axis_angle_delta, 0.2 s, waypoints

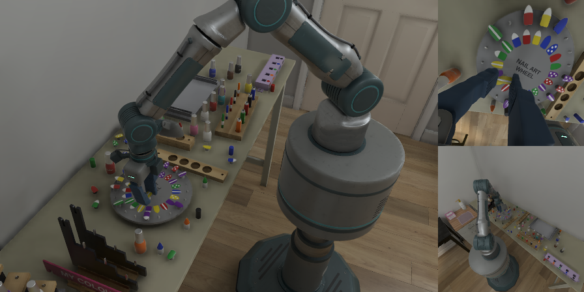R 334 485 874, 2 -9 -100, 28 -95 10, 25. Base. Camera -248 969 1672, 46 -61 -64, -78 -63 5

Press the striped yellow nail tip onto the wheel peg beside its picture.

position: -0.4 4.4 -0.7; rotation: 0.10 -0.05 0.99 3.5; gripper: 0.0
